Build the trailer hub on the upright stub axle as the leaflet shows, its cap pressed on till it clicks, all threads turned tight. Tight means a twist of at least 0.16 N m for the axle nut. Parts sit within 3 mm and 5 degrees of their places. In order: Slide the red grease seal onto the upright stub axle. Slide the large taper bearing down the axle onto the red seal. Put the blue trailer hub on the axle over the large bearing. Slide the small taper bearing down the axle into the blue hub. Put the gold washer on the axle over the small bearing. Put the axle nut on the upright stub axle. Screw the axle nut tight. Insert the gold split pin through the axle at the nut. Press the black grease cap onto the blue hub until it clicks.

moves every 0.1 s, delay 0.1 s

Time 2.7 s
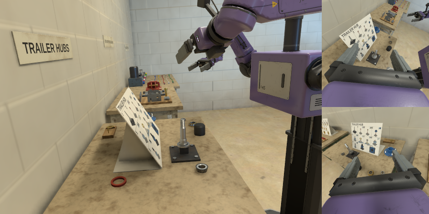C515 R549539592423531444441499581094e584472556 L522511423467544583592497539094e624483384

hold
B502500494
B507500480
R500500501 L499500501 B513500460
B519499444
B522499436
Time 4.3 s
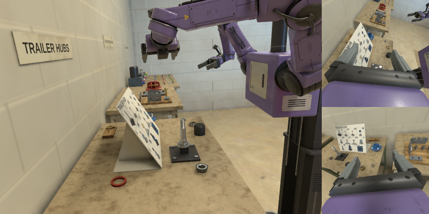C515 R565539614411531465463499593094e589472570 L495511457489544589599497514094e584483394

hold
hold
hold
L499499502501500501500
L498497507503501503500
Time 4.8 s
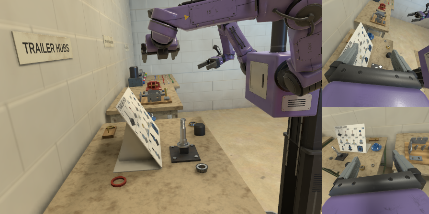C515 R565539614411531465463499593094e589472570 L495511457489544589599497514094e584483393

L497494512505501506500
L495491517508502509500
L494487522510502512500e495503500
L492484527512502514500e494504501
L490481530514500517500e493504501
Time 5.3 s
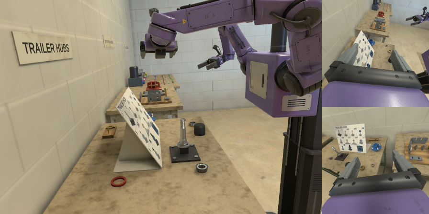C515 R565539614411531465463499593094e589472570 L493507464487533594599508511094e582484393

L488478532516499519500e492507499
L486476532517497521500e491508498
L485475531517494521500
L476473522516486516500
L465471510515478507500
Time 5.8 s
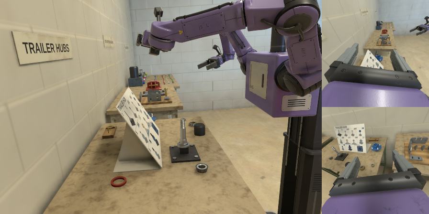C515 R565539614411531465463499593094e589472570 L487498477476506597592532521094e578487393

L456472497515471499500e498506495
L453476487514468493500e499507493
L454484479512466489500e500508491
L457493473509466485500e500507492
L463502469507467482500e501507492
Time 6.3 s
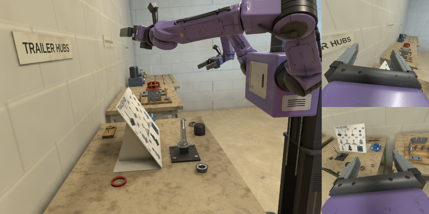C515 R565539614411531465463499593094e589472570 L469489472437493577575518563094e578490391

L471512468505469479500e501507493
L479521468503471476500e501507493
L488528469501474473500e501507493
L497534468500476471500e501506493
L504538468499478469500e501504495
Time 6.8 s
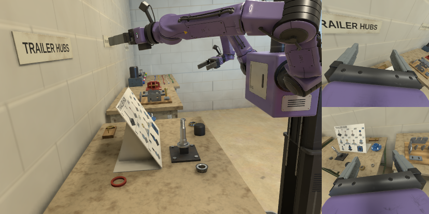C515 R565539614411531465463499593094e589472570 L460497460413517546546494589094e578493388

L508545468495479469500e499502498
L512550471491482470500e497501502
L516552473488485471500e495501504
L520548477488488472500e495501504
L524543480489490472500e494500505
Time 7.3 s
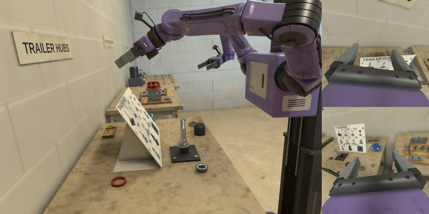C515 R565539614411531465463499593094e589472570 L465516448420556521519491598094e577494388

L527538483490492474500e494500505
L527532486492493476500e495500504
L526526489493495479500e496500504
L523520491495496482500e496500503
L520516494496497486500e497500503
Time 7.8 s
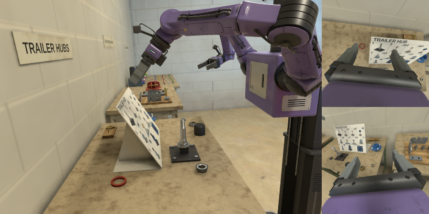C515 R565539614411531465463499593094e589472570 L476530442441581506508498600094e575494389

L516512496497498489500e498500502
L511508498498499493500
L506504499
hold
L501500500500500499500
